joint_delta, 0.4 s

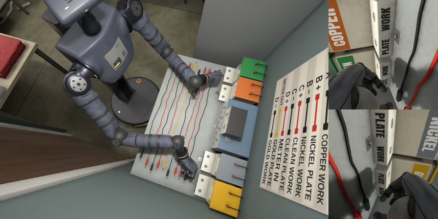R joints 43 24 -39 72 -15 -69 3, 706 -353 42, 15 -80 -58, 98 19 0, 11, tips 15 28 125, 16 64 125, 6 43 75, -10 40 66, -22 39 59. L joints 30 8 -29 86 -41 -96 6, 589 282 42, -14 80 -58, -98 -17 0, 11, tips 15 -28 125, 16 -64 125, 6 -44 74, -10 -40 66, -21 -39 60. Torso joints 663. Base. Camera 573 -275 975, -17 20 -97, 88 48 -5

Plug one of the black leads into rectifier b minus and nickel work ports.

R498497500475489518514501t500500500i500501500m500500500r500500500l500500500 L492504502492500512511501i500499500m500500500r500500500l500500500 B500500500
